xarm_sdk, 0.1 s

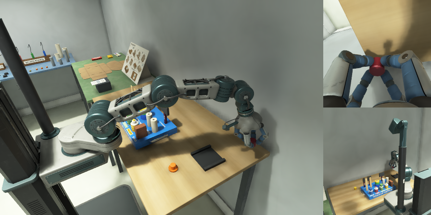R 737 -378 73, 26 -15 -95, 84 52 15, 26, tips 0 -22 156, 23 0 156, 0 23 156, -23 0 157. Base. Camera 133 -776 676, 35 77 -53, 88 -46 -8
arm.set_servo_cartesian([736.8, -377.5, 72.6, 171.1, 15.5, 119.5])
arm.set_gripper_position(139)
arm.move_thumb(0.0, -22.4, 155.7)
arm.move_index(22.7, 0.0, 155.8)
arm.move_middle(0.0, 22.9, 156.4)
arm.move_ring(-23.0, 0.0, 156.6)
base.move(0.0, 0.0, 0.0)

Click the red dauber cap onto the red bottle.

arm.set_servo_cartesian([717.9, -353.7, 109.0, 171.2, 15.5, 119.4])
arm.set_gripper_position(58)
arm.move_thumb(0.0, -8.9, 148.8)
arm.move_index(-0.4, 0.0, 142.8)
arm.move_middle(0.0, -0.1, 143.4)
arm.move_ring(0.4, 0.0, 143.6)
